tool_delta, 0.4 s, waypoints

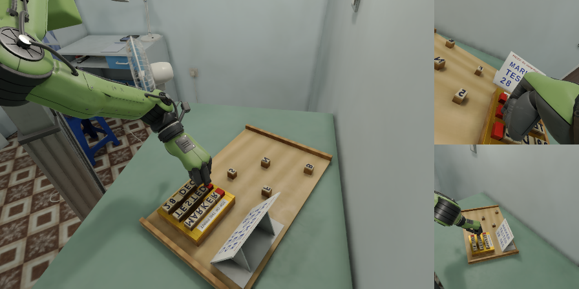R -73 476 423, 11 99 -11, 68 -15 -72, 0, tips 21 44 80, 17 50 125, 6 44 75, -10 40 66. Base. Camera 1361, -5 64 76, 100 8 0

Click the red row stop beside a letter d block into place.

R498503505501500497500t501501500i501495499m500500500r500500500 B500500500
